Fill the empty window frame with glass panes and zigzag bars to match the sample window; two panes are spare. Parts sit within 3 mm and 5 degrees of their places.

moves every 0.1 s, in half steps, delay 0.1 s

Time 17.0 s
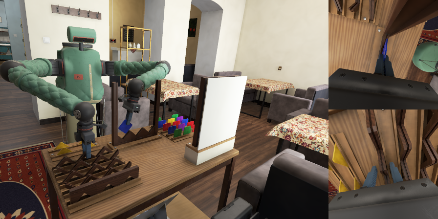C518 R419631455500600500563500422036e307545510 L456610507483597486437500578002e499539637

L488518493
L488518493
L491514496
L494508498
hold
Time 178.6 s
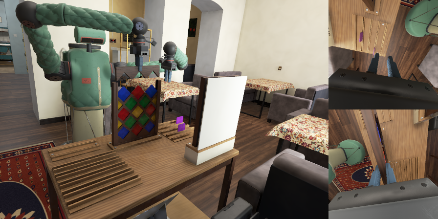C518 R469535518503600503563500422016e340478504 L510559586500600500437500578024e539534704

hold
hold
R497500500
R496506499500500497500
R496510499
R496508499
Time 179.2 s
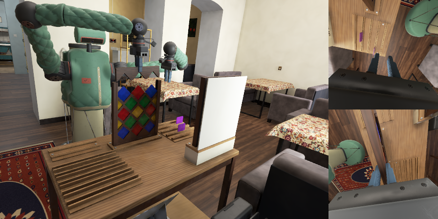C518 R468536517504600502563499422016e340478503 L510559586500600500437500578024e539534704

R496506499
R493506500
R494506501498500503500
R496508502496500505500
R499512502496500505500
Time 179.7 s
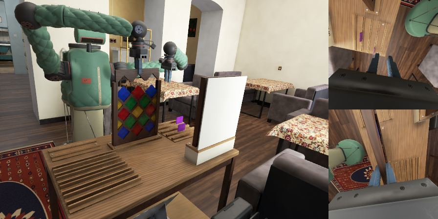C518 R468539517503600501563499422016e340479502 L510559586500600500437500578024e539534704

R499518502498500503500
R498530503
R496542502e521516495
R497544500e519518494
R497536500e520520493
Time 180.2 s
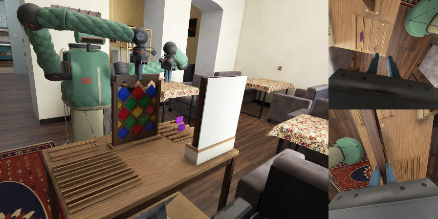C518 R468548517501600500563500422016e342480502 L510559586500600500437500578024e539534704

R496528502e519522491
R496518502
R497512500
R497508500
R497504500
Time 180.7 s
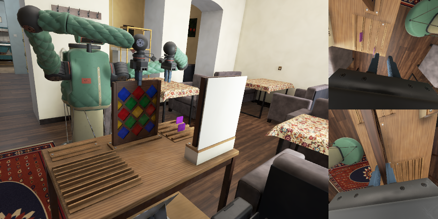C518 R468554517501600500563500422016e343482501 L510558586500600500437500578024e539534704

hold
hold
R496498502500500500520
hold
R497498500
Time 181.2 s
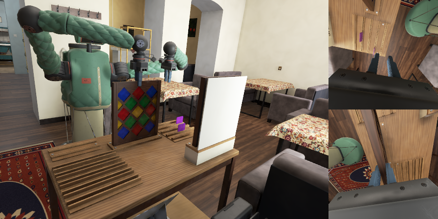C518 R468555517500600500563500422016e343483501 L510559586500600500437500578024e539534704

hold
hold
hold
R496490502
R496480502
R494464501
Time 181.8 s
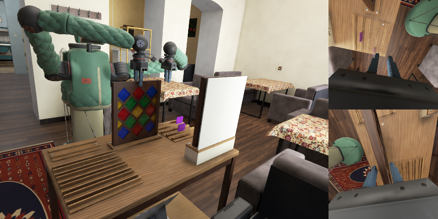C518 R468554517500600500563500422036e343482501 L510559586500600500437500578024e539534704

R492450501
R478438506
R456434512
R438434517
R429436520
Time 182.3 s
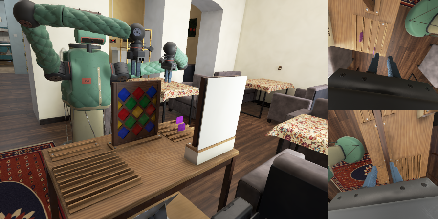C518 R462540519500600500563500422036e337477503 L510559586500600500437500578024e539534704

R430440521
R440450521
R450456518
R458464514
R466470512
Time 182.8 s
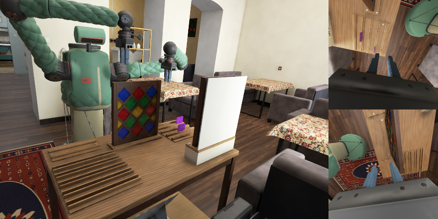C518 R447527524501600500563499422036e322471505 L510559586500600500437500578024e539534704

R473478510
R484486505
hold
hold
R496498502
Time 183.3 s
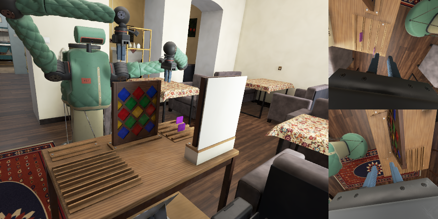C518 R443523525500600500563500422036e317469505 L510558586500600500437500578024e539534704

hold
hold
hold
hold
hold
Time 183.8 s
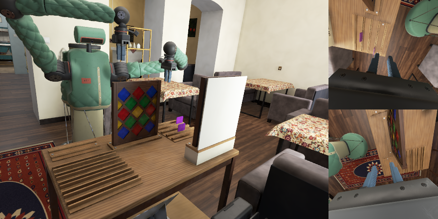C518 R443523526500600500563500422036e317469505 L510558586500600500437500578024e539534704

hold
hold
hold
hold
hold
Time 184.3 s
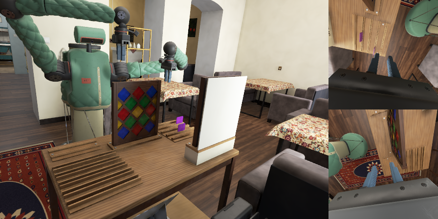C518 R443523526500600500563500422036e317469505 L510559586500600500437500578024e539534704

done
